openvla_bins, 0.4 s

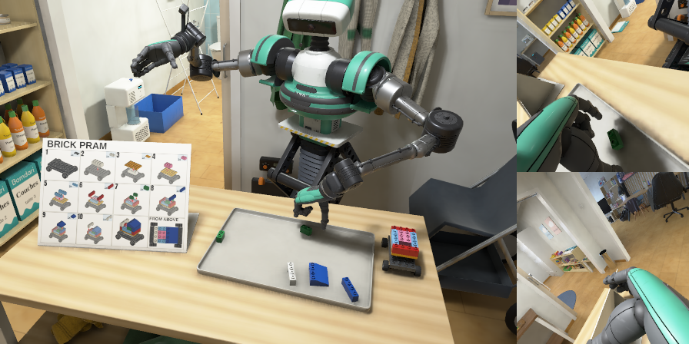R -305 -311 1164, 6 75 -65, -100 4 -4, 96, tips 15 -12 123, 21 106 124, 4 106 125, -13 107 122, -28 104 102. L 149 138 1153, -2 87 49, 78 32 -54, 52, tips 15 -1 124, 15 -93 125, 7 -44 74, -10 -40 66, -22 -39 59. Camera 732, 2 -87 -48

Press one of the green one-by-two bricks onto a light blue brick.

128 128 128 128 128 128 255 128 128 128 128 128 128 128 128 128 128 128 128 128 128 128 124 128 131 128 130 129 139 128 128 128 128 128 128 128 128 128 128 128 128 128 128 128
